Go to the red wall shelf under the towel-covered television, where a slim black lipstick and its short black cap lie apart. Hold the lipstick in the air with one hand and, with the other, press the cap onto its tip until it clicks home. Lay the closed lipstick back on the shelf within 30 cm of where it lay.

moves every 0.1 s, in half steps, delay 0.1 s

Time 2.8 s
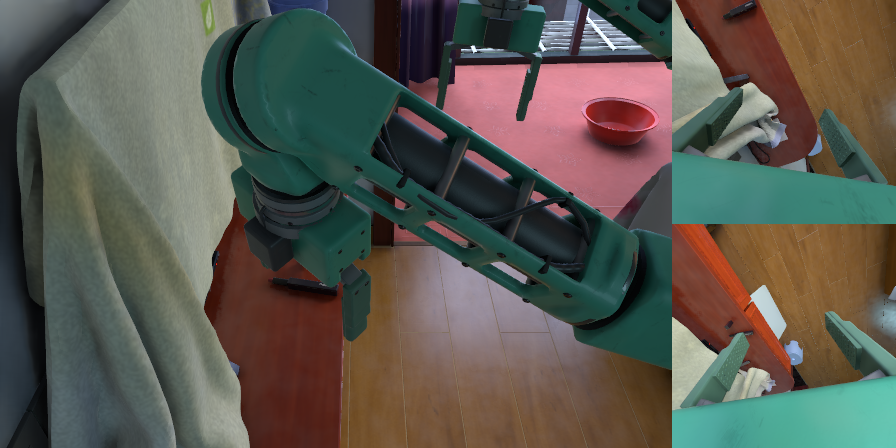C538 R547600443489599490597508479104e635577421 L490598350500597525571518432104e573579317

hold
B501496503
B504484510
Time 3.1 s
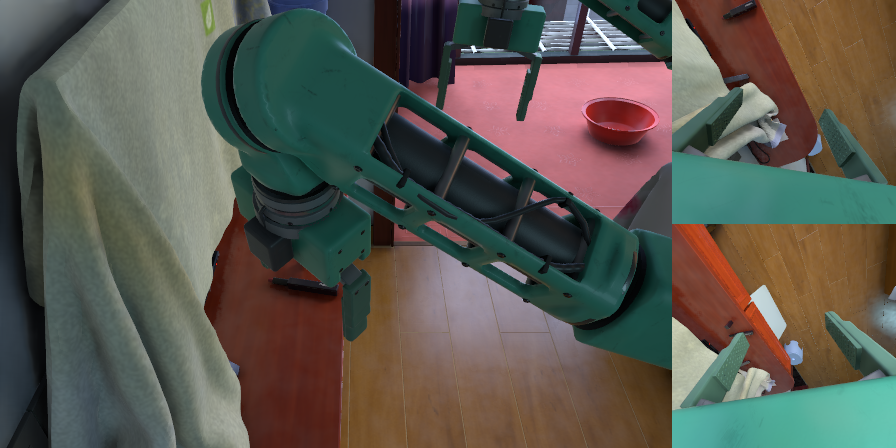C538 R547600443489599489597508479104e635577422 L490598350500597525571518432104e573579318

B509469518
B513457526
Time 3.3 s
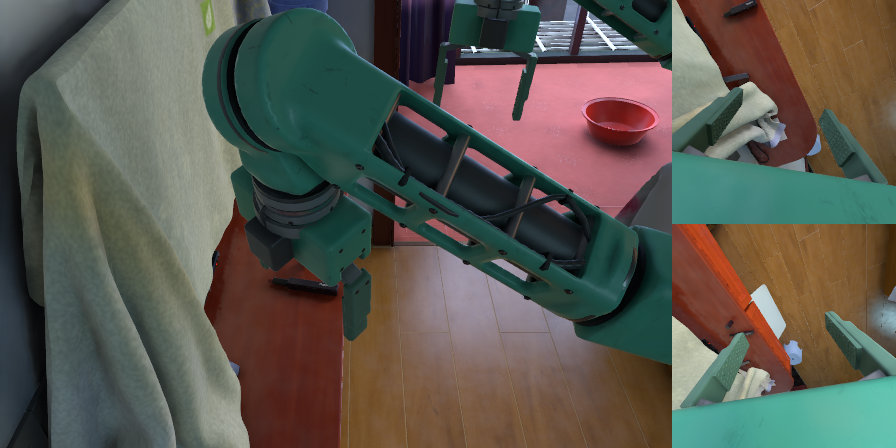C538 R544600446490599489598508482104e632577428 L489598352499597525573518434104e573579323

B516449531
B517446533
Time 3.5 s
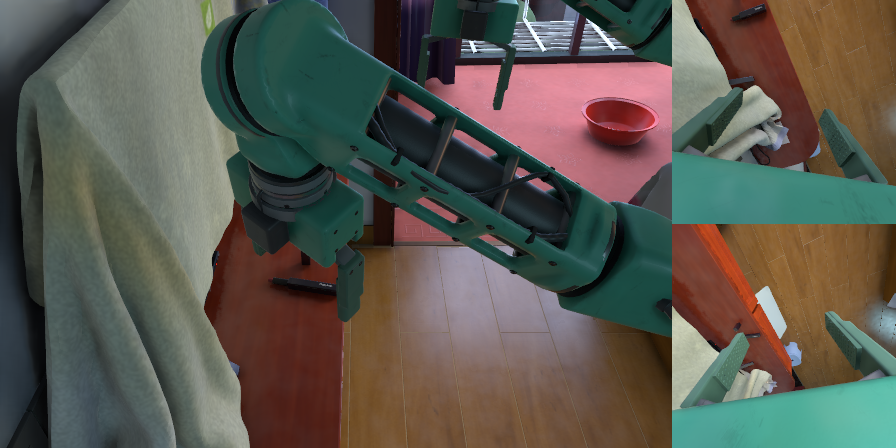C538 R537600455490599489599508486104e626577440 L487598358498597525576518437104e572579332

B516448532
B513455528
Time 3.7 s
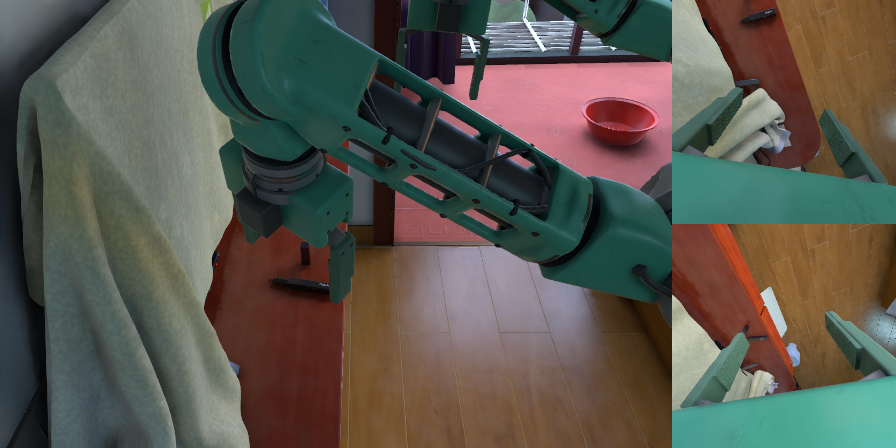C538 R529600463491599489599508491104e619577452 L484598364497597525579518441104e571579341

B510466521
B506481512
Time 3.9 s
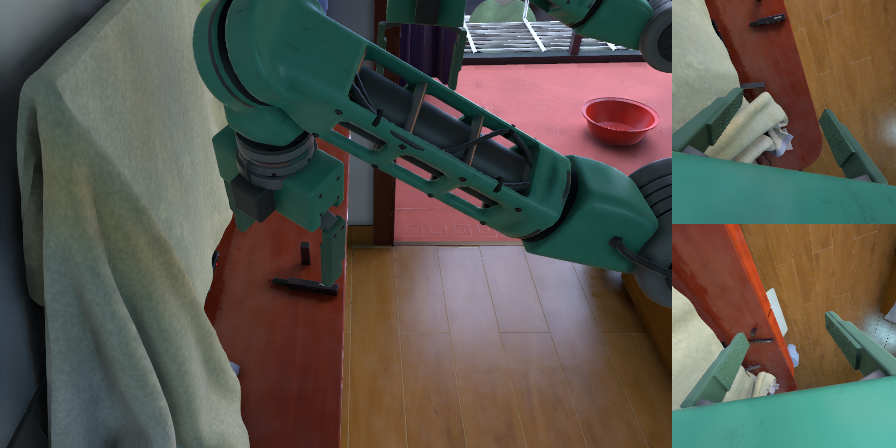C538 R524600468491599488600508495104e614577461 L482598368496597525581518444104e570579348

hold
hold
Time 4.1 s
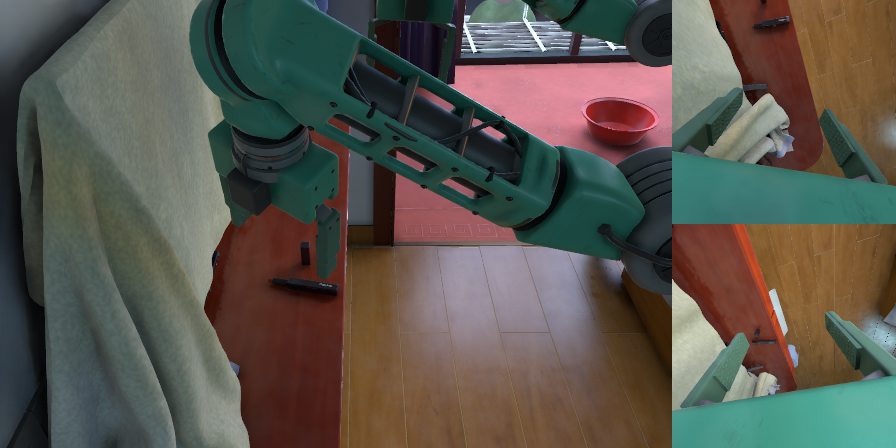C538 R523600469491599488600508495104e613577462 L481598368496597525581518444104e569579350

hold
hold
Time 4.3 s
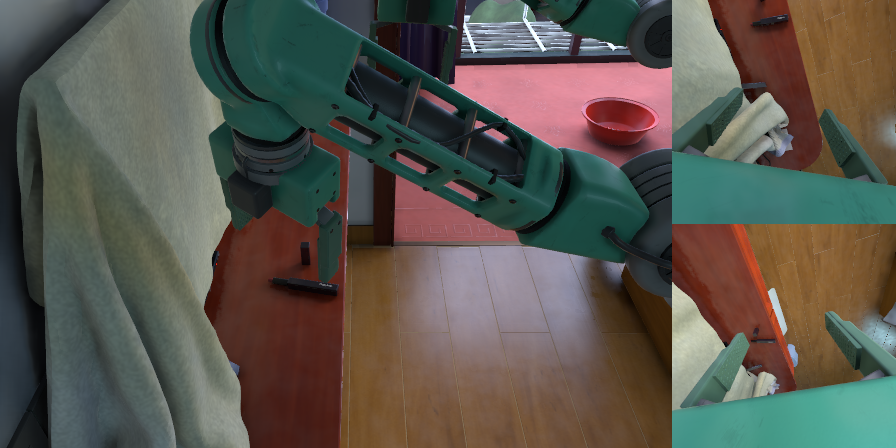C538 R523600468491599488600508495104e613577462 L482598367496597525581518444104e569579349

hold
hold
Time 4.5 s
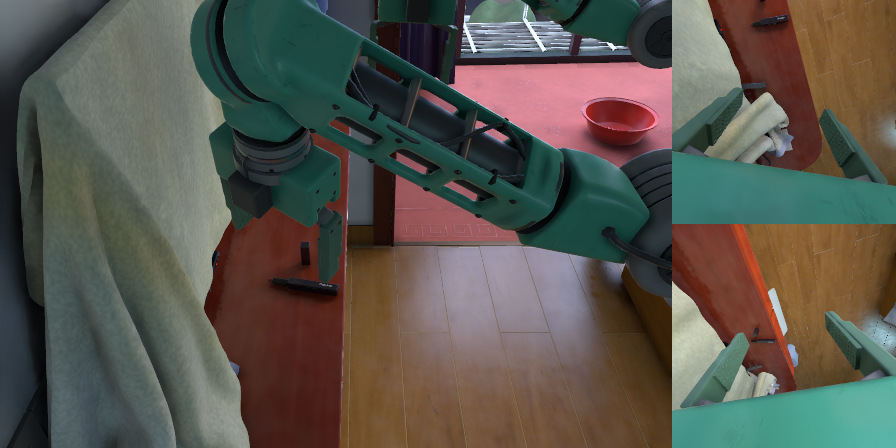C538 R523600469491599488600508495104e614577462 L482598367496597525581518444104e569579349

hold
hold
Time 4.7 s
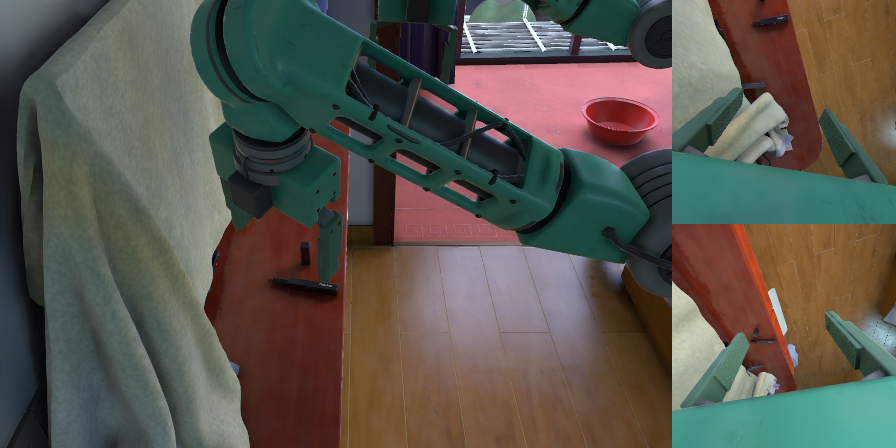C538 R523600468491599488600508495104e613577462 L482598367496597525581518444104e569579349

R498502501506496501460 L500502502499506504460
R496506501514492503460 L501504502496514509460
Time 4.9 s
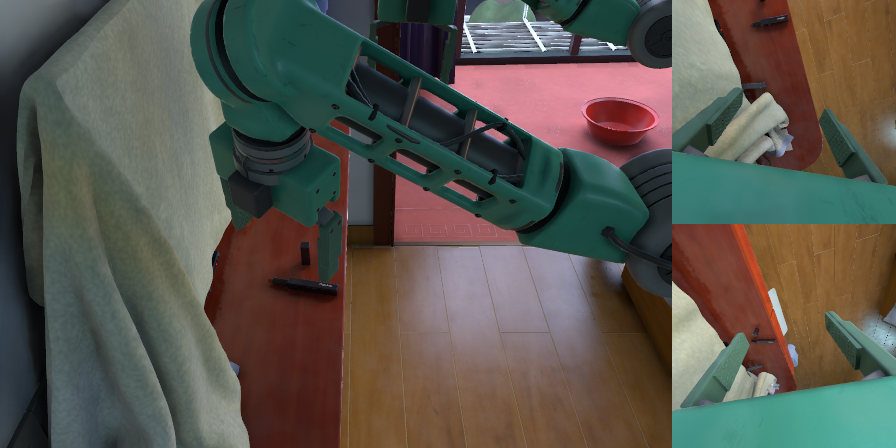C538 R523600469491599489600508496104e614577462 L482598367495597525580518443104e569579349

R491512504527482507460 L502508507492526516460
R486516505539476508500 L503510511490536524500
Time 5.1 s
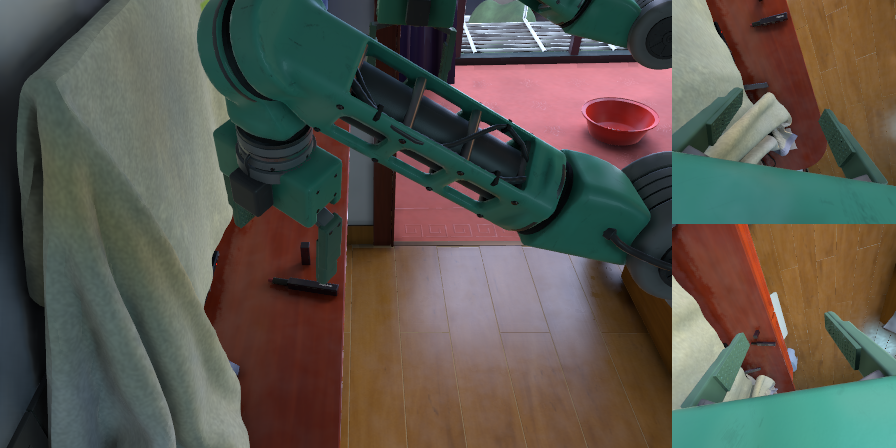C538 R522601469489599497599511502096e614578463 L482599368492597523574521436102e571581350

R480520507548468512460 L502512515486546531460
R476520506554464516460 L504514516481554534460
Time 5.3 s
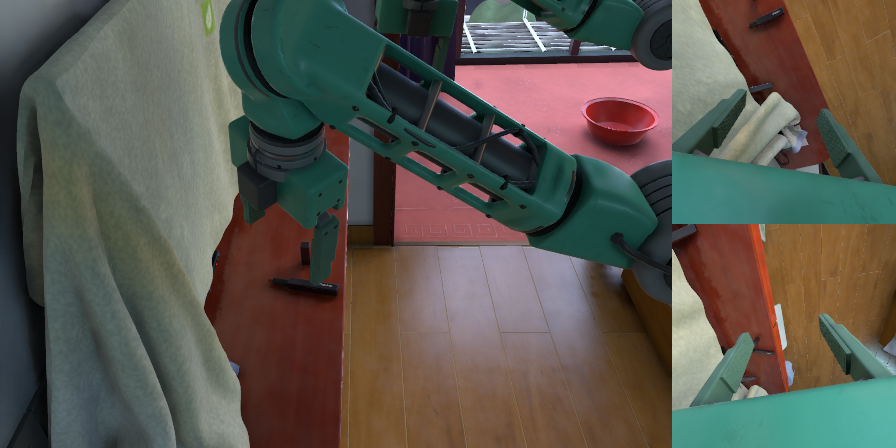C538 R520603470485598512598513515079e616580466 L482600369485597520561525425086e574584351

R474520506556460516460e522524536 L504516516478558536460e528516505
R472518503555460518464 L504514517476558537460
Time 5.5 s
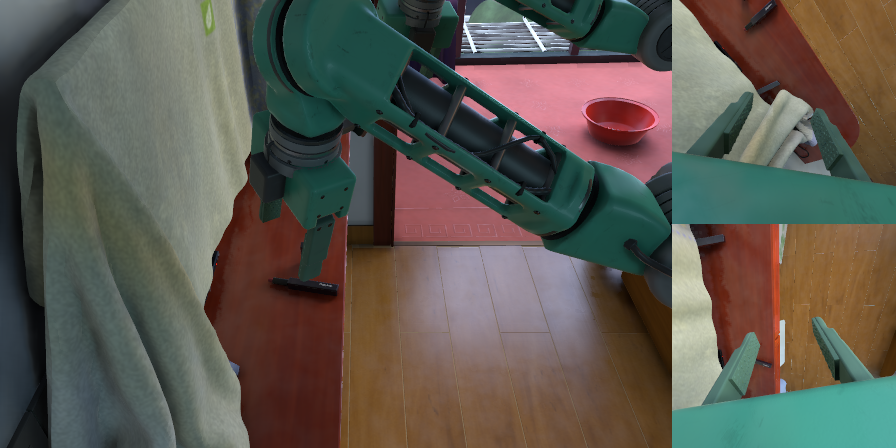C538 R518606470477593528594513531061e618582470 L483602371478596517541525412068e579587352

R468516502551460519500 L503514519474556537463
R469516500549458519500 L503514519474554537500
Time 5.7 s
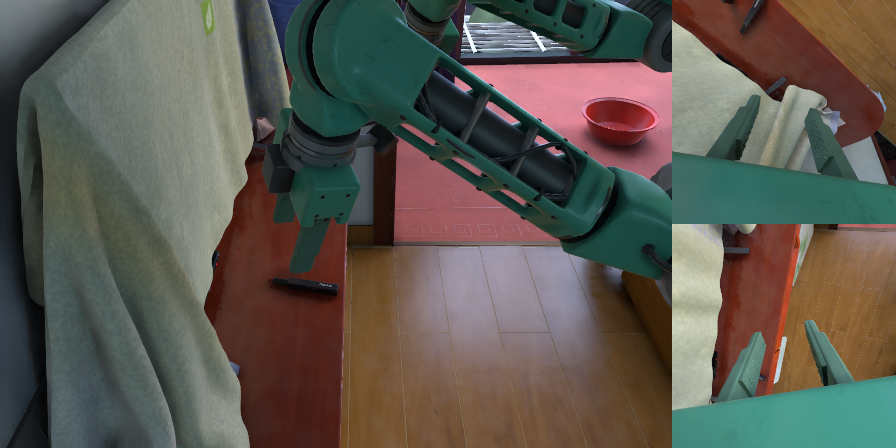C538 R515607470467585541588512546043e620584474 L483603373468594514520521404050e585590352

R468516498549456519500 L501516521470556536500
R467516494545456520500 L501516519468554535500
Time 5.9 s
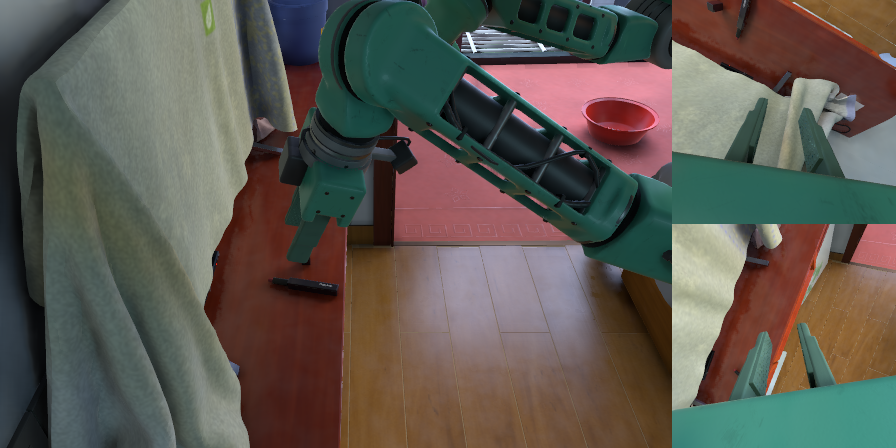C538 R511609470455575549579508561034e623584478 L483605375459590512498512401032e591592352

R469516492540458521500 L503514521467554533500
R469516492538458520500 L505514522465552532500
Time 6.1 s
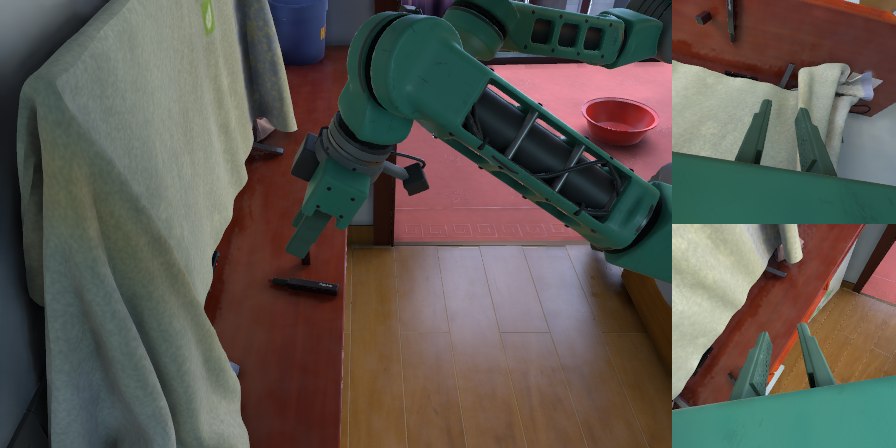C538 R508610470443564551569504572034e626584482 L483606377451586510479499402031e597594351

R468516490534458521500 L502514523463552532500
R469516486530460520500 L502516523461552531500
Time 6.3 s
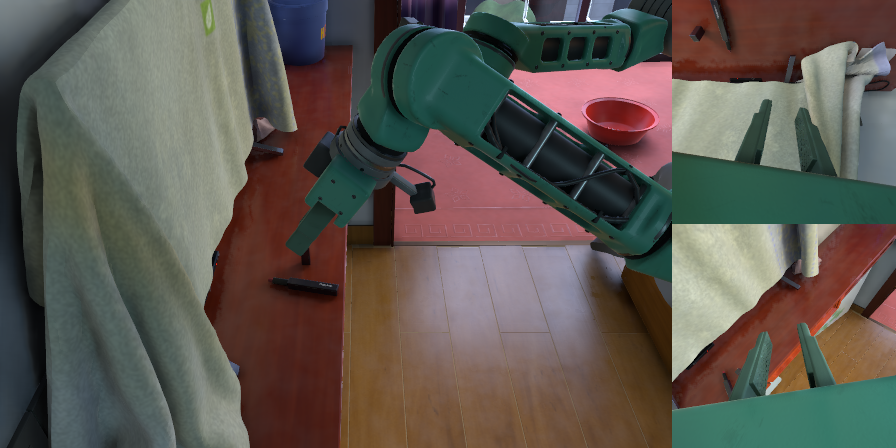C538 R504612469431553549557498582034e629583486 L484608379443582509462483409031e603596350

R469516484524462520500 L502516525459550531500
R469518484522462520500 L502518525457548530500
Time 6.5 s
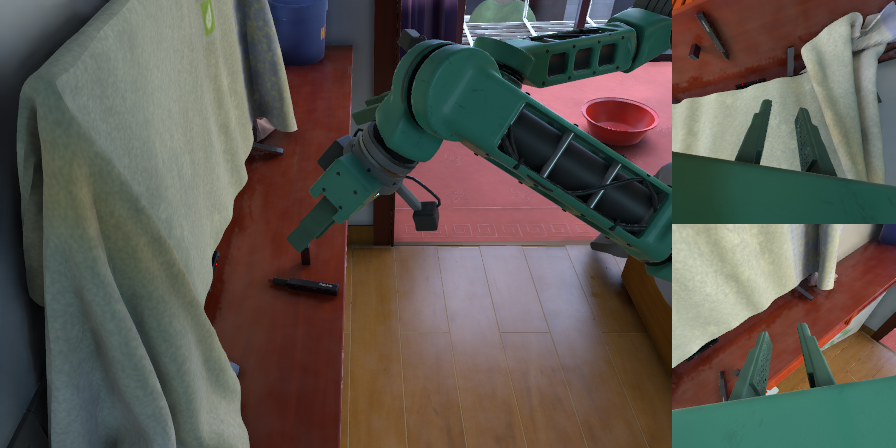C538 R501613467422544544546494588034e632582487 L484609382436576509449466421031e608597349

R471520484518464519500 L502520525456548528500
R471522484514466518500 L502518525456546528500
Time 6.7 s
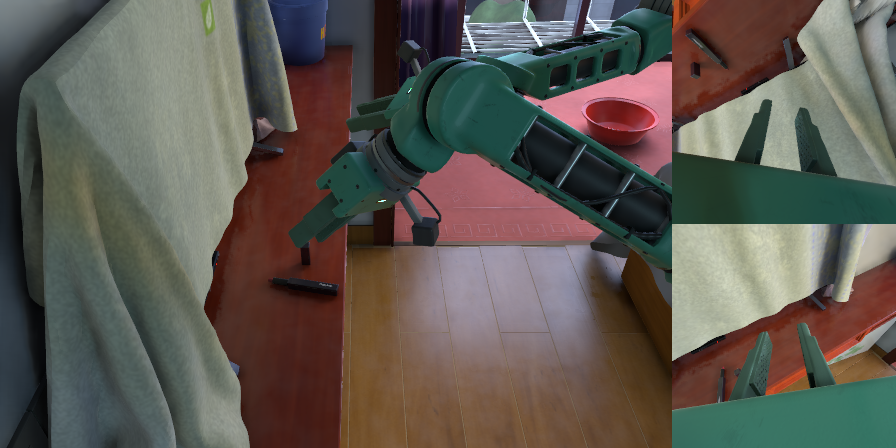C538 R498615465414536536535490593034e635581487 L484611384430571508441450437031e612597348

R470520482510466517500 L501520527452546527500
R471522482508466517500 L503522530450546526500
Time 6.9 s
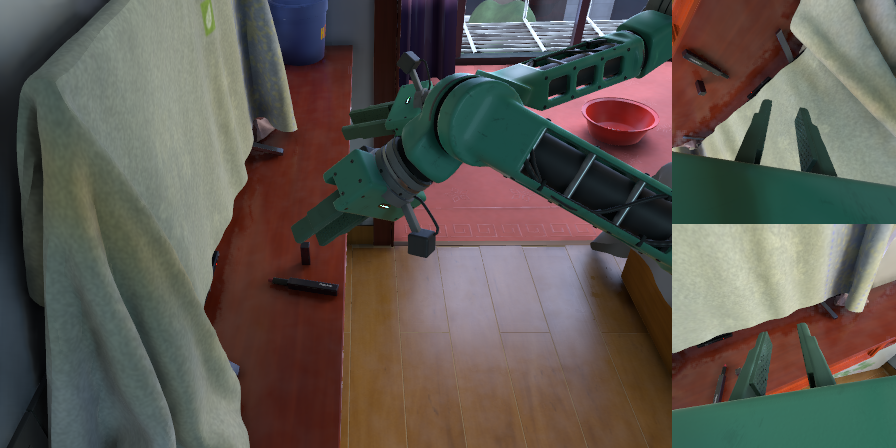C538 R495617463408529527524488596034e638581485 L484613387425565509438435456031e616597346

R473524483505466514500 L503524530450544524500
R472526480503464513500 L501526529448542524500
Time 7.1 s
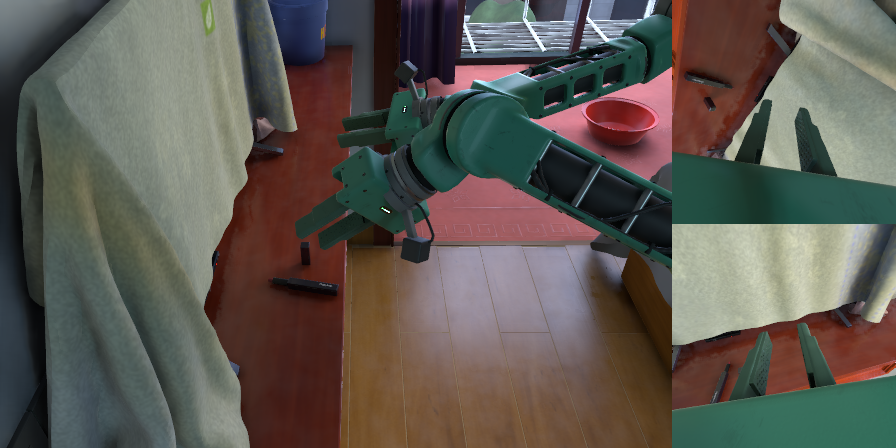C538 R492619461404524516513487598034e640582481 L484615390421560510439423479031e618598345

R472526480501464511500 L498528531447542523500
R472528480502462507500 L500530533445542521500
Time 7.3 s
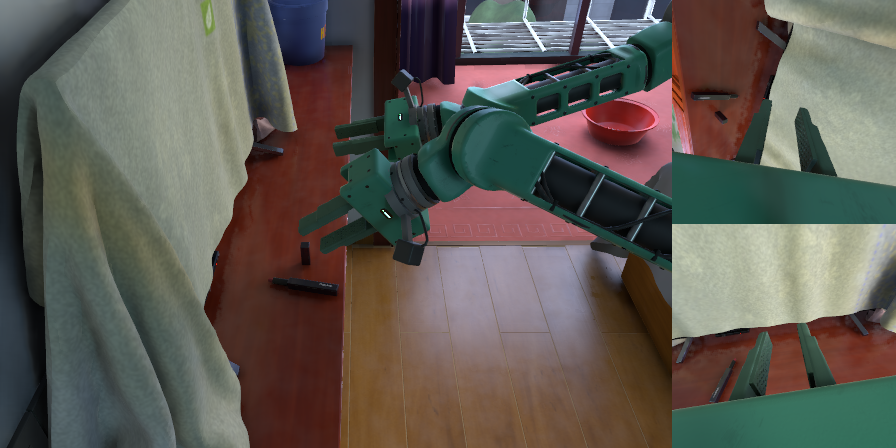C538 R489622458402520504501486599034e641584475 L484618393417555511445417503031e620598344

R472528479501462504500 L500532533446540519500
R473528477501458502500e467516436 L498534532446540519500e501504496
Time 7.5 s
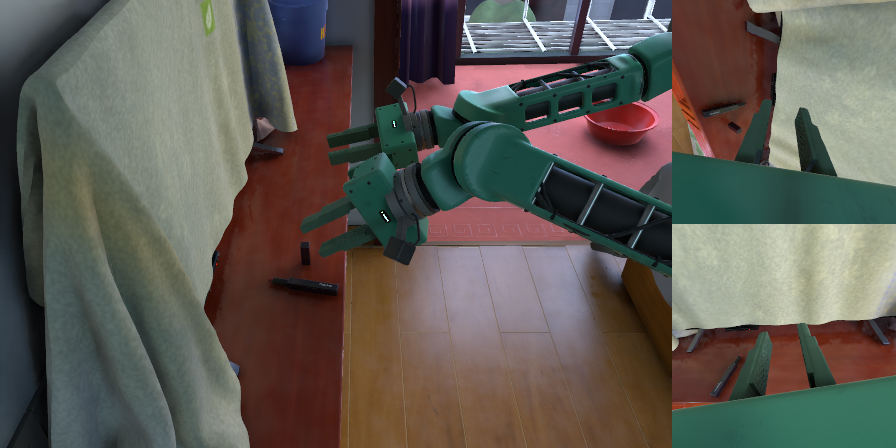C538 R487625456402519491488485598034e639586468 L484621397415552512452416526031e620598343

R473530477502456499500 L496536532444538517500e496502499
R477532478503454497500 L495536534445538515500
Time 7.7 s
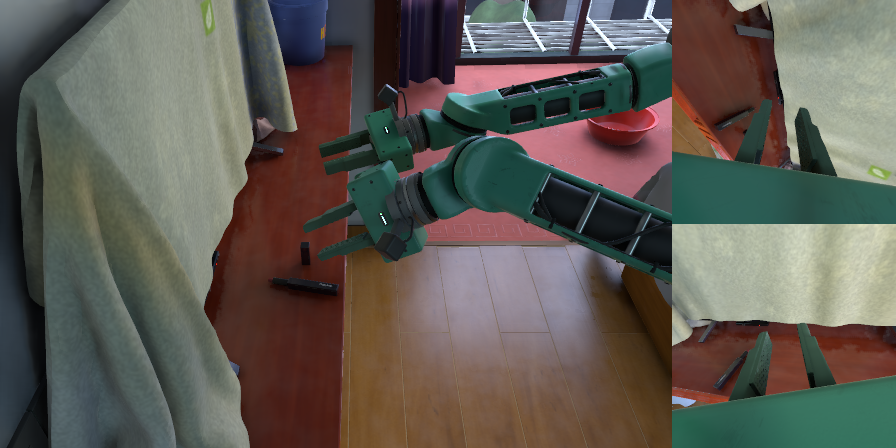C538 R484628453405519476473484595034e634587463 L484625400414549514463421549031e620598343

R477538476504450493500 L495540536445536513500
R480538472505444489500 L495544536443536512500
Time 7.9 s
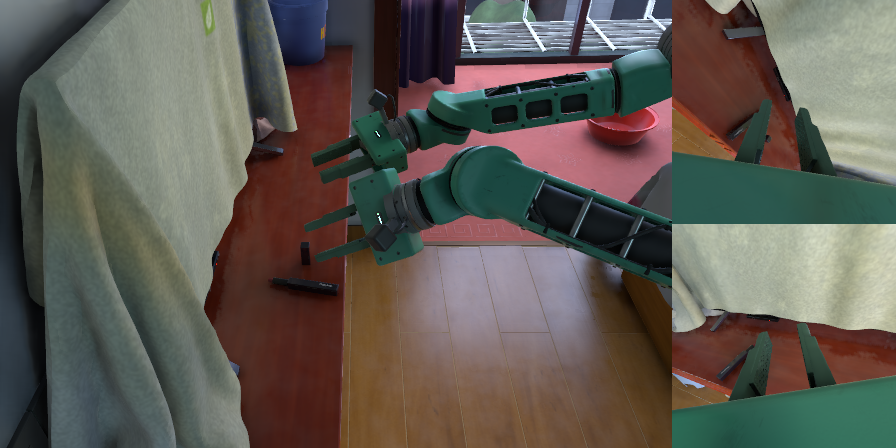C538 R482632450411521460457484589034e627590459 L484629403414548516474431568031e618598343

R482538473508440485500 L493544535446536511500
R484540475511438482500 L493546535446536509500
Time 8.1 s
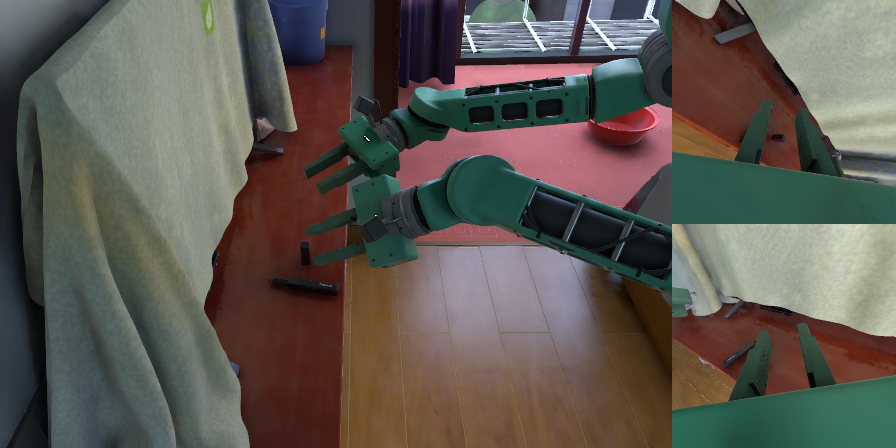C538 R481636447422526444439484578034e618593459 L483634407414548517486445583031e617599344

R486542476515436481500 L493550535449534506500
R489540479518436480500 L492550533451534504500
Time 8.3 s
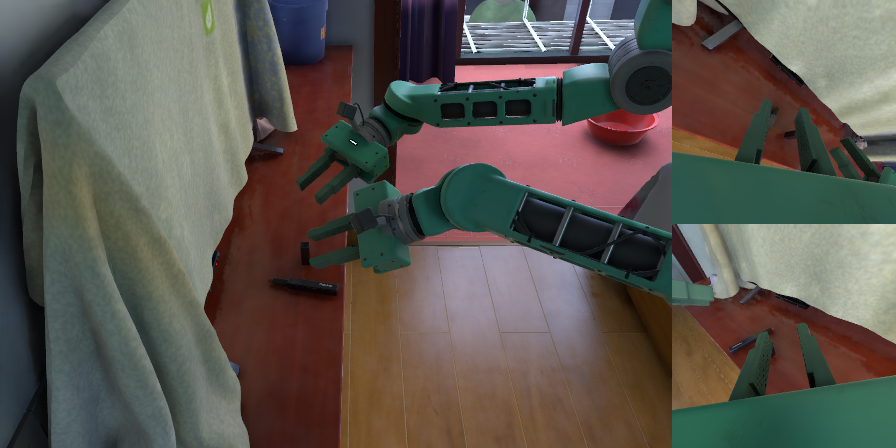C538 R479640444438533429423485562034e606596461 L482639411415549518498461592031e614599346

R492540482518434478500 L490550532454532501500
R496536483519436476500 L490546531457530499500
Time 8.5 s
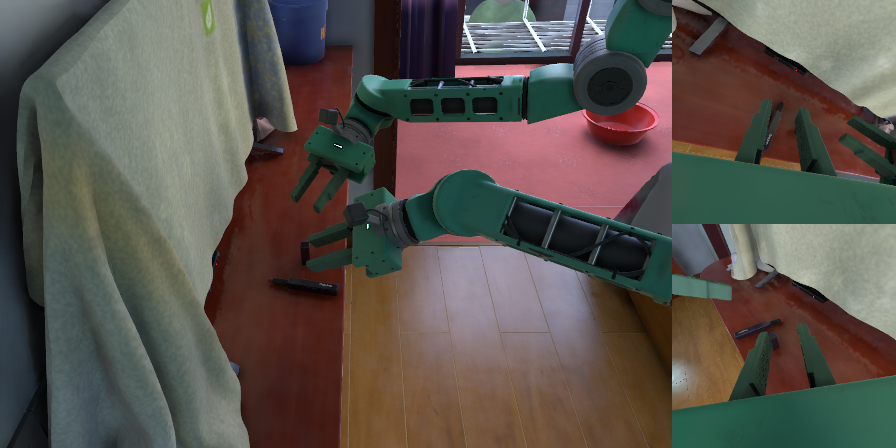C538 R479645442457542420410488542034e594596465 L481644414416551520509477597031e611599348

R497530487518442480500 L491540527463526499500
R498524491515452481500 L495536521471520499500
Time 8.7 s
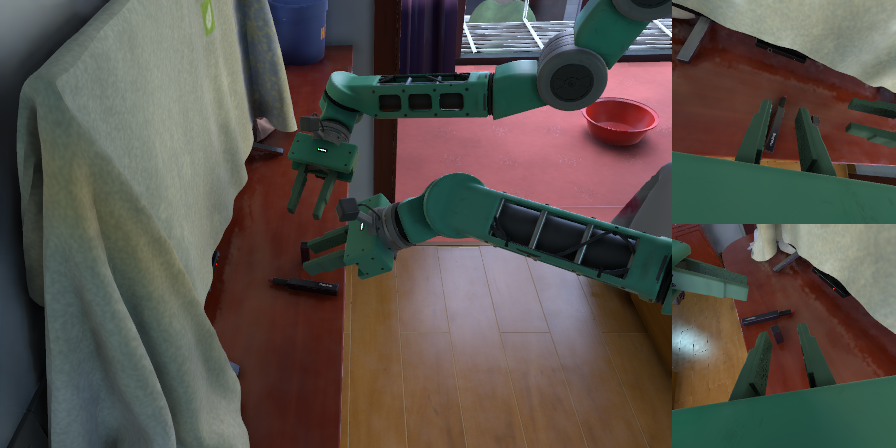C538 R478648440478549416403493521034e581595469 L480648417418554520518491598031e608599350

R500518494510466486500 L497526514482514499500
R501512496507480489500 L498516508488508499500
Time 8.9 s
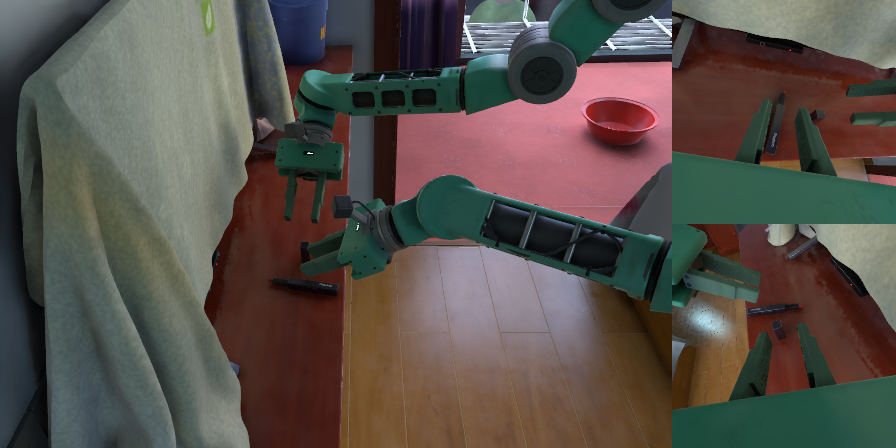C538 R478650440492553416400498508034e572593471 L480651419419556520523498597031e607599351

R500506498503490495500 L500506502494504499500
L502502500
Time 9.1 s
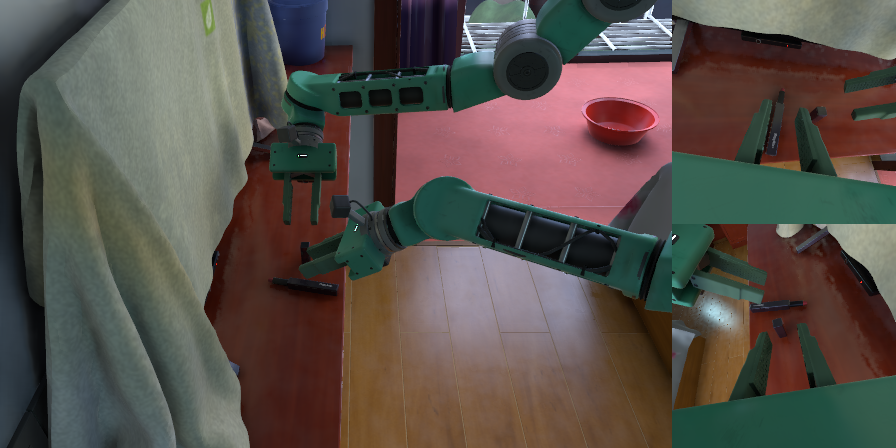C538 R478651439497554416400500504034e570592471 L480652419420556520525501597031e606599352

R500500500
hold
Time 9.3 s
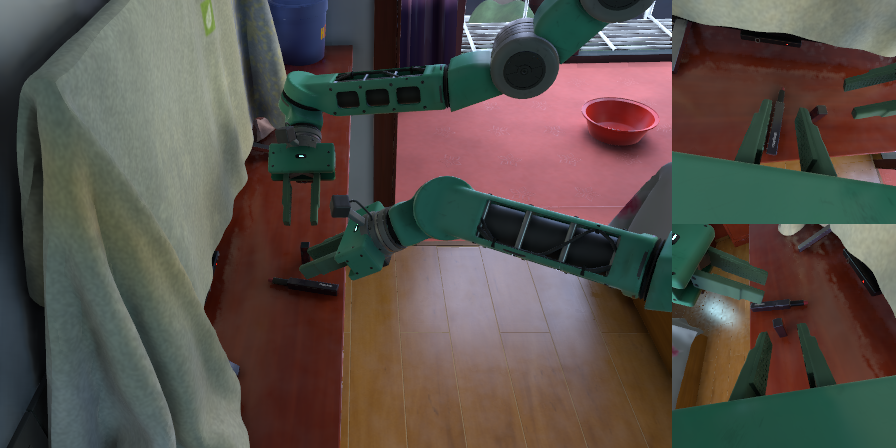C538 R478651439497554416400500504034e569592471 L480652419420557520525501597031e606599352

hold
R501504496 L500506500
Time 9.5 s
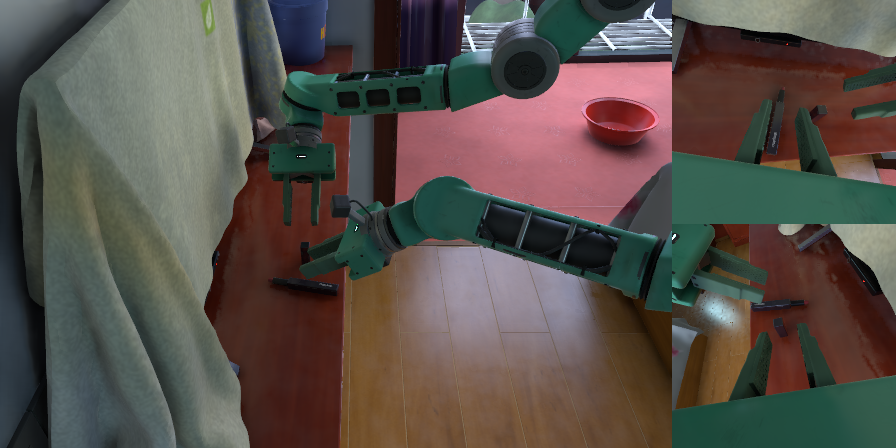C538 R478651439497554416400500504034e569592471 L480652419420557520525500597031e606599352

R505510489 L500512498
R509520480500502500500 L500520498
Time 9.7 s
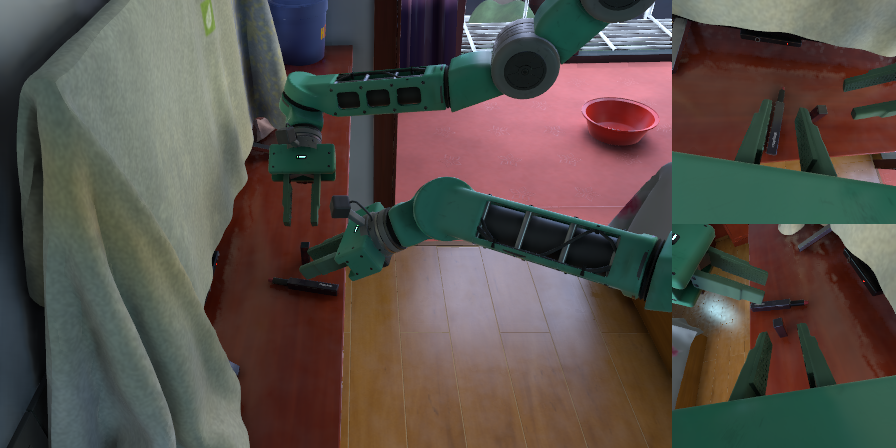C538 R479652439497554416400500504034e570592471 L480653419420557520525500597031e606599352

R509526471502504500500 L499526498
R506528467501506502500 L496530499502500499500
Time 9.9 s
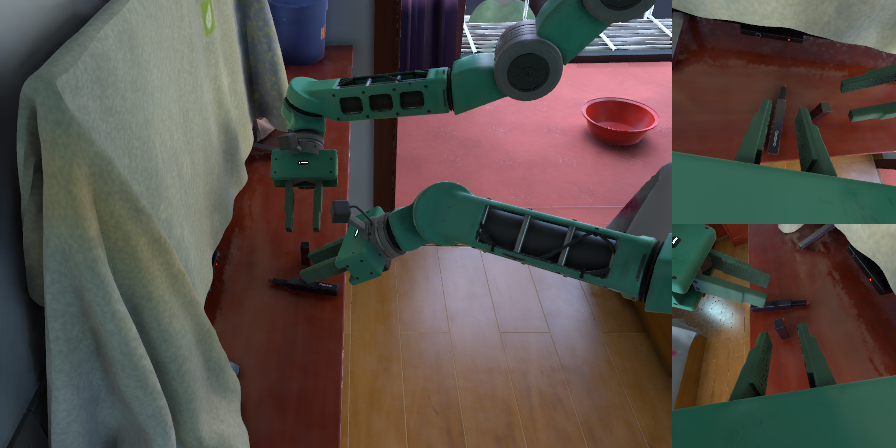C538 R480654436496555416400500505034e571593470 L480655419420557520525500597031e605599352

R503526466 L494532500
R502522469500504500500 L493528502
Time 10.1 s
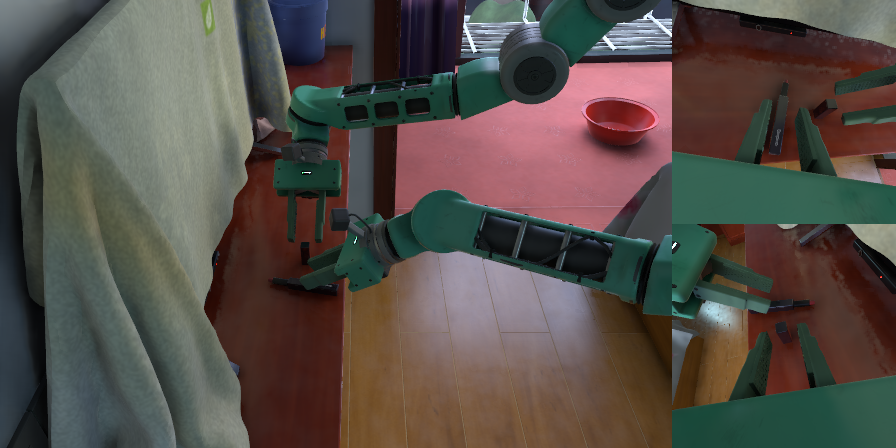C538 R480657432494555417400499507034e573594469 L479659419420557521525499597031e604599353

R498518475500502500466 L495524503500500500469
R498512483 L498516501
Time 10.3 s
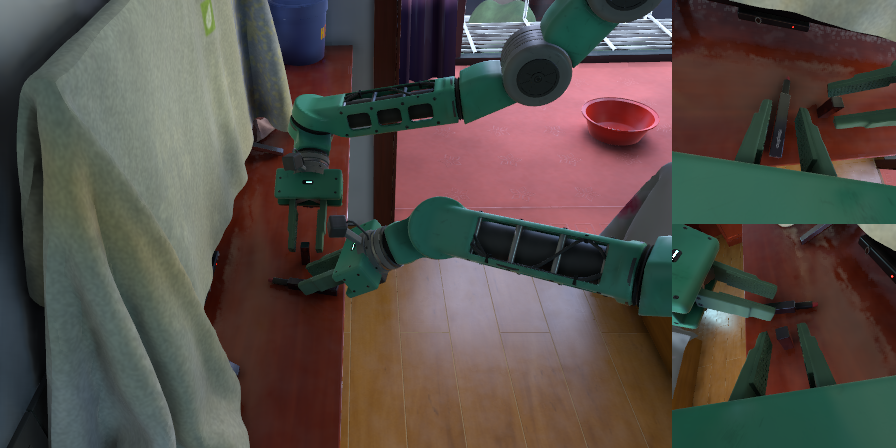C538 R480659430493555417400500508034e573594468 L479661419420557521525499597031e603599353

R499508487 L498510501
R500504494
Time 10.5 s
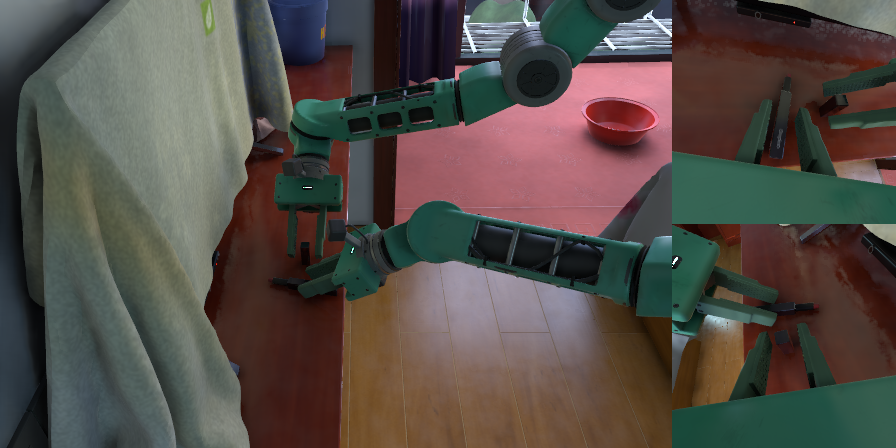C538 R480660428493555417400499508034e573594468 L478662419420557521525499597030e603599354

hold
L500502498
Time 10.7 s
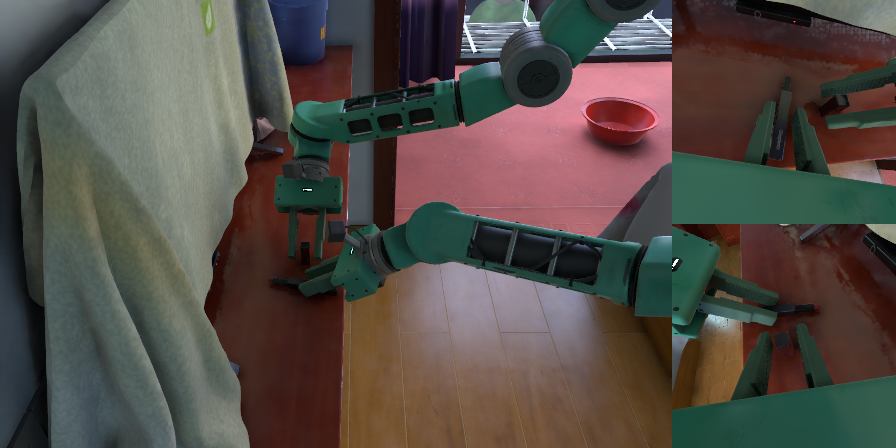C538 R480660428493555417400499508024e573594468 L478662419420557521525499597014e603599354

hold
hold
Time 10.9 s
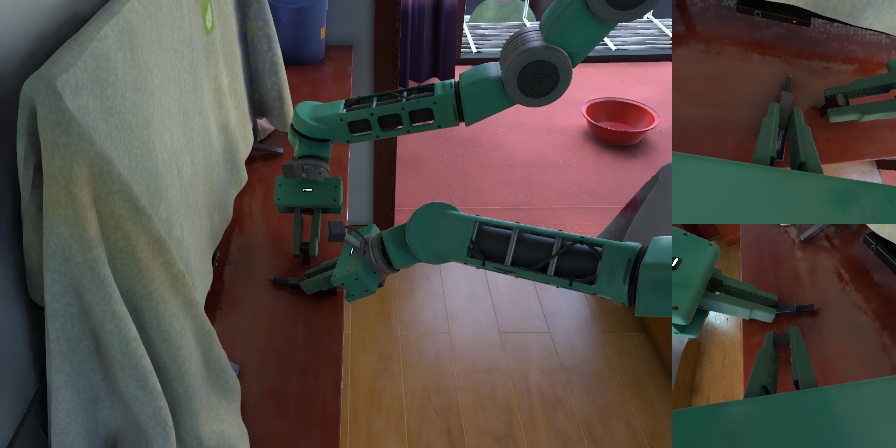C538 R480660428493555417400499508015e573594468 L478662419420557521525499597013e603599354

hold
hold
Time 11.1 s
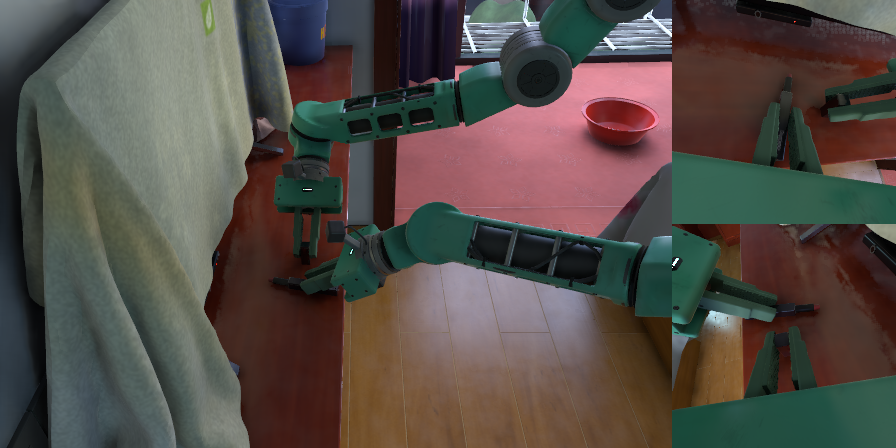C538 R480660428493555417400499508014e573594468 L478662419420557521525499597013e603599354

hold
R500488498 L504490499
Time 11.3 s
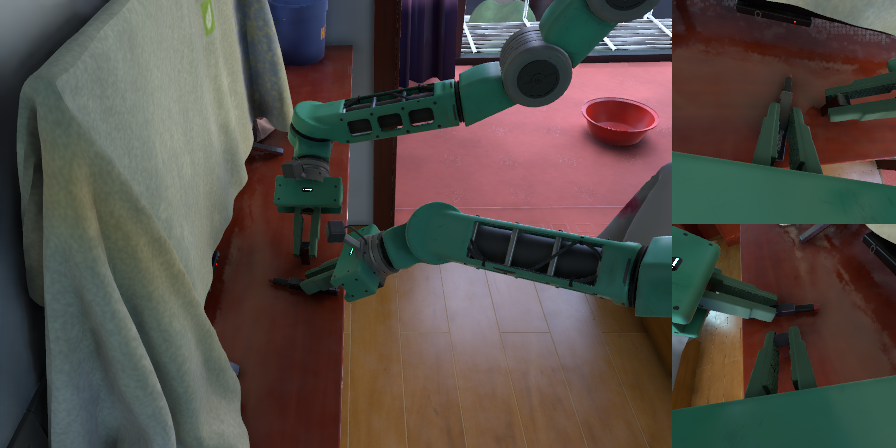C538 R480660428493555417400499508014e573594468 L478662419420557521525499597013e603599354

R499474496499502496500 L509476496
R496458491497506479500 L516460496503502505500
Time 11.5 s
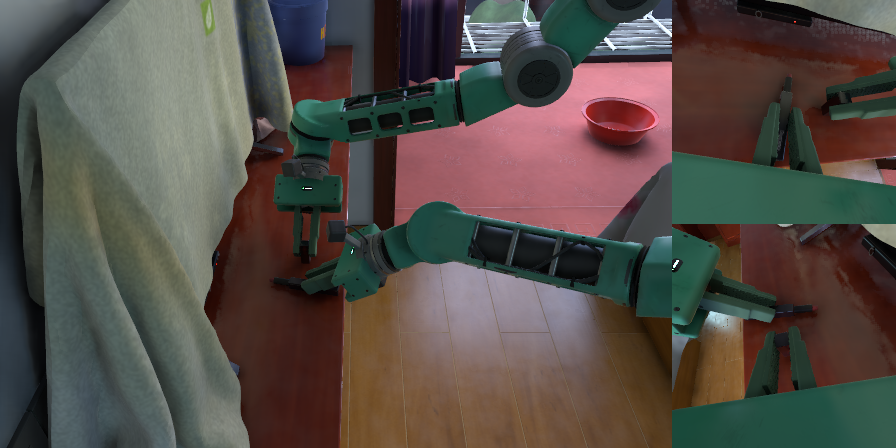C538 R480658428493555417400500508014e573594468 L479661418421557521525499597013e604599353

R495450486493512461500 L522452493508506508500
R490448483491518446500 L529458491512508511500
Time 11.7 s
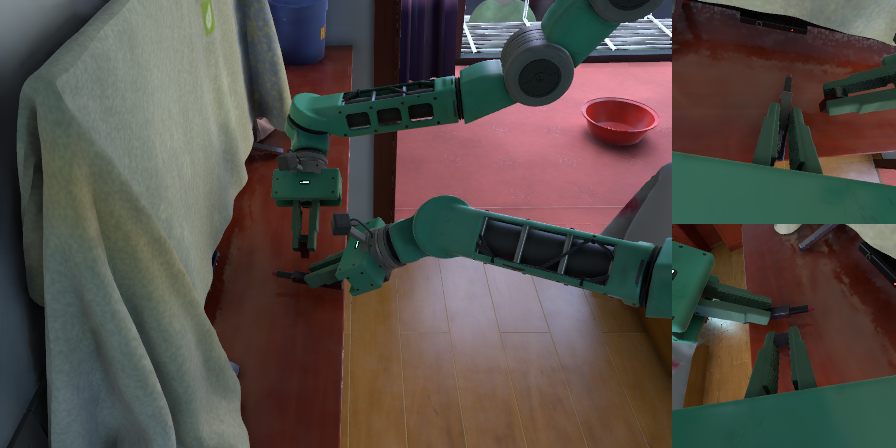C538 R479653426496554416402513512014e572593468 L481656418420555523527498596013e608599350

R492458482490520435500 L534464488514508512500
R491466479489522431500 L536474489513508514500
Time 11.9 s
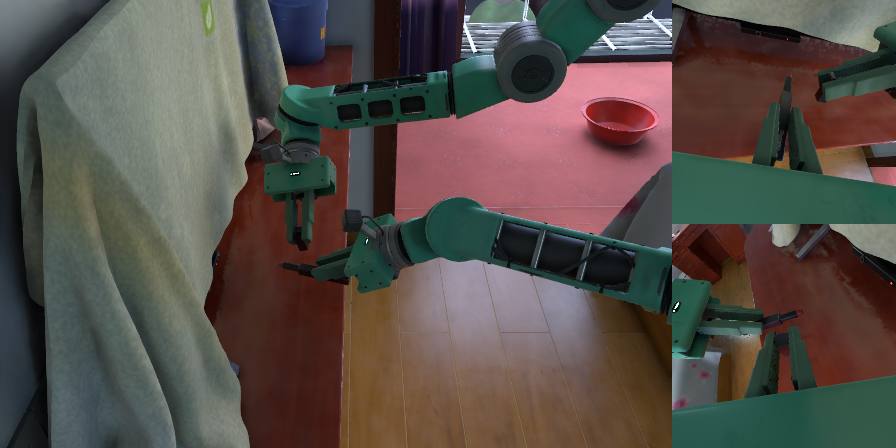C538 R478648425502551414408534518014e568591468 L485652417418550528529494595013e613599347

R489470479489522431500 L536480489513510514500
R493478478491522432500 L536486489515510514500
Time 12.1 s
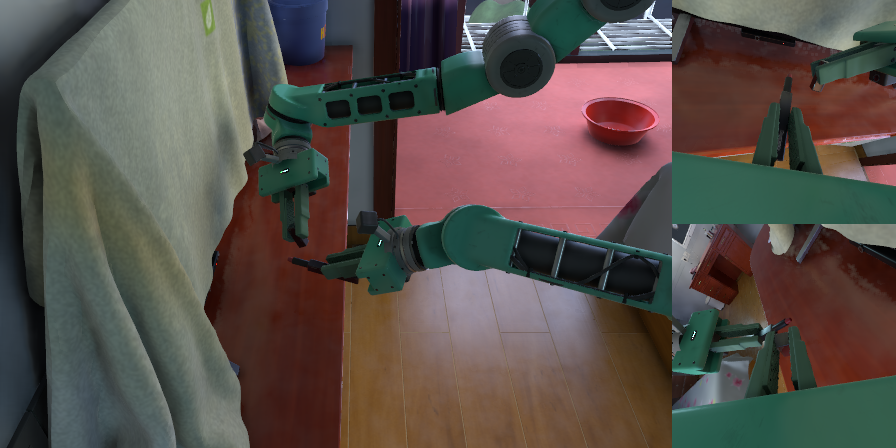C538 R477645422507546412421556523014e563589469 L488650416417545533533492594013e617599344

R495482478490522433500 L536488489515510514500
R497484479490522433500 L534492490513510514500
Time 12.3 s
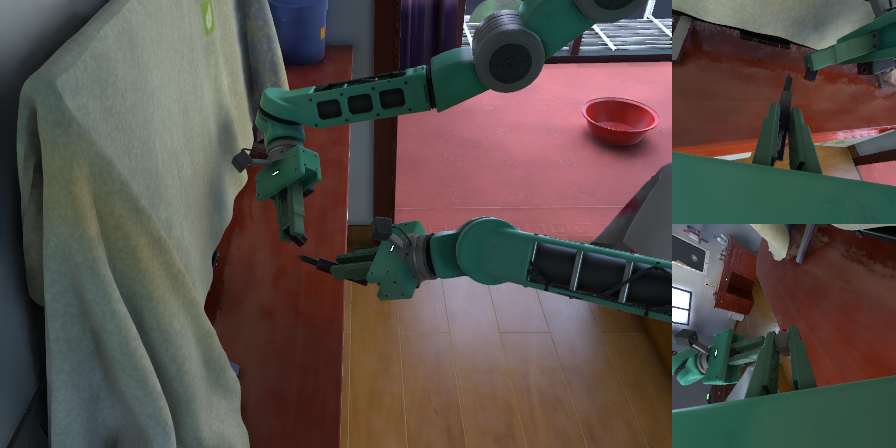C538 R477643420510541409438574526014e559587469 L492649414416539538536488592013e622598341

R500488477489522437500 L529494491511508513500
R505492479493518449500 L522492493512506511500
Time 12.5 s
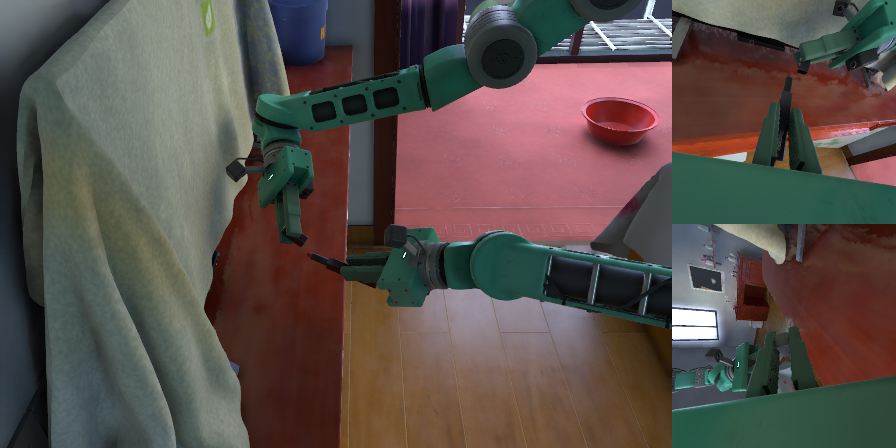C538 R477642418512535407458587527014e557586469 L495648413416534542540487591013e625598339

R511496480494514459500 L518492494508506508500
R513498483496508474500 L514494495505504505500
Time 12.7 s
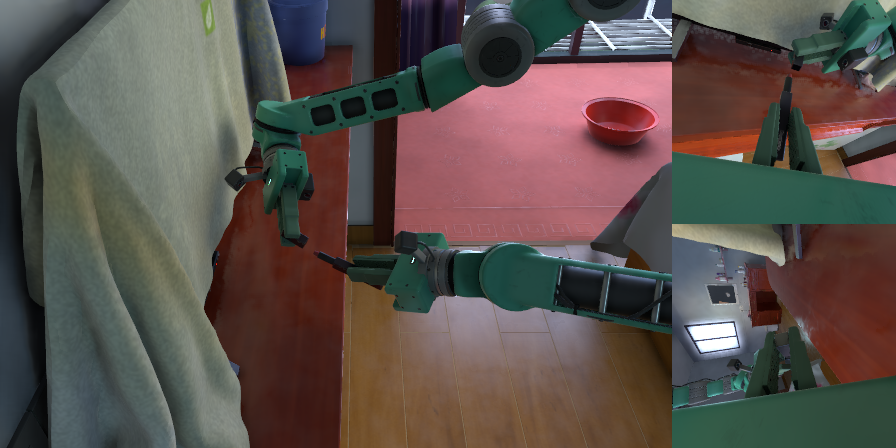C538 R478641416512531406473592527014e557585468 L497647413416530545542485589013e627598338

R512498486497504489500 L507496498
R508498494
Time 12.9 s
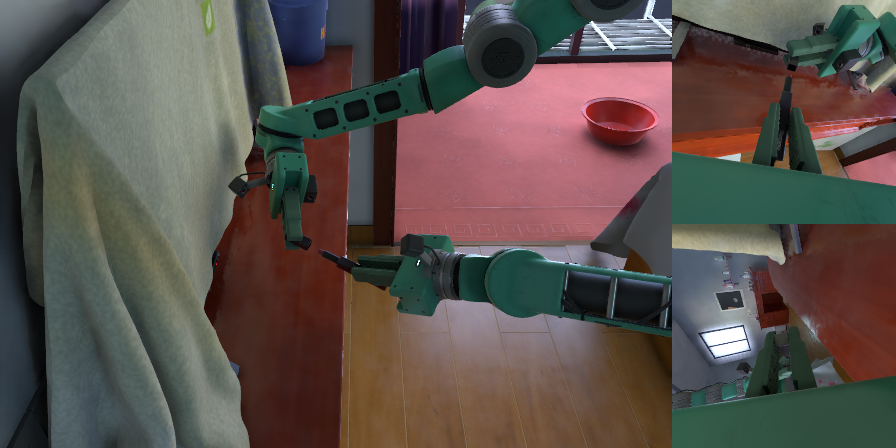C538 R479641414512530405478594527014e558586468 L498647412416529546543485589013e628597338

hold
R500500500500500500500
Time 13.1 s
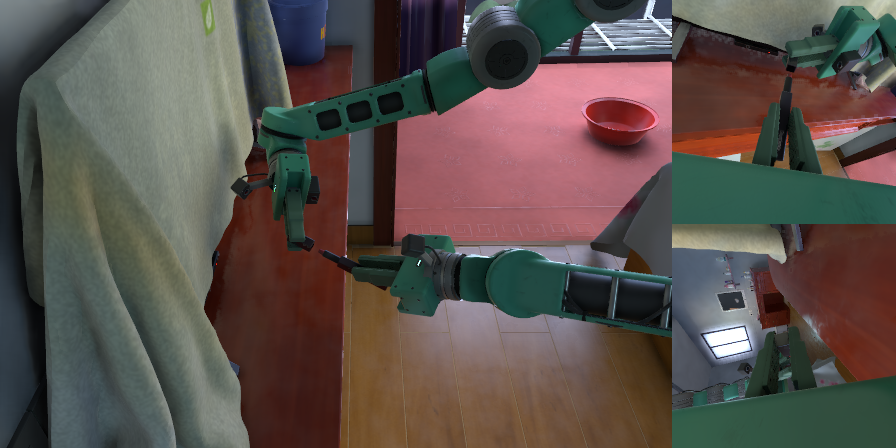C538 R479641414512529405478594526014e559586468 L498647413416529546543485589013e628597338

hold
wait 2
R502502499500500498500
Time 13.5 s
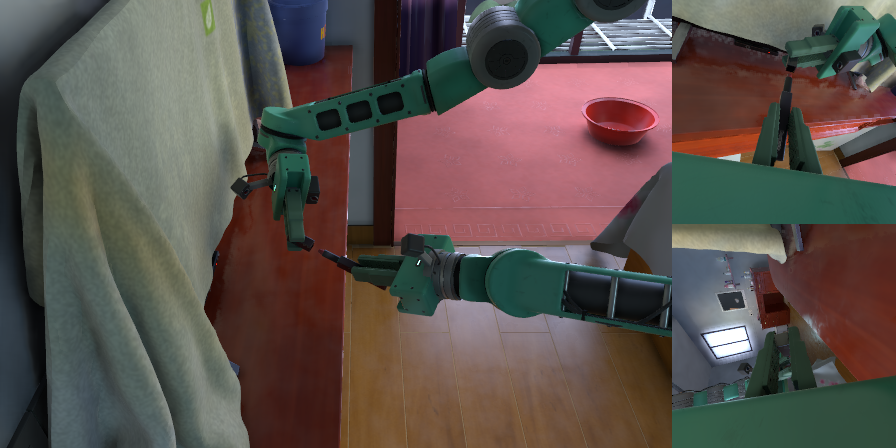C538 R479641414512530405478594527014e559586468 L498647413416529546543485589013e628597338

R505504497
R512506495499500498500
